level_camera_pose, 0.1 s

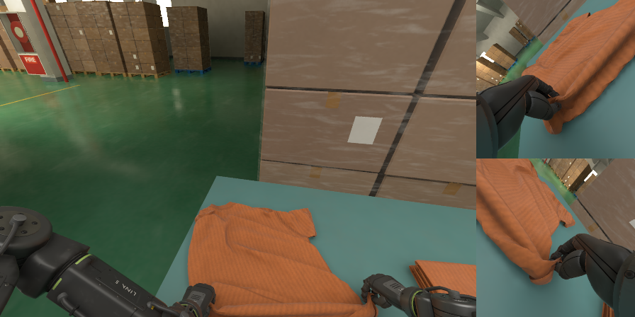R 340 597 257, -3 100 8, -30 -9 95, 0, tips 7 44 100, 19 44 105, 1 50 107, -10 40 103, -23 42 92. L -78 596 236, 2 100 9, -21 9 -97, 0, tips 14 -43 101, 20 -52 107, 3 -49 105, -11 -43 102, -23 -44 92. Base. Head -3 32. Camera 630, 0 53 85, 100 0 0
R585649314497600508470491595000t500500500i500500500m500500500r500500500l500500500 L481649309502600509479509403000t500500500i500500500m500500500r500500500l500500500 B500500500 E500500

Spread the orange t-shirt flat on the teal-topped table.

R585650314497600508470492595000t510524484i497482491m502486492 L480649309502600509479509403000t503476484i497526489m501509496
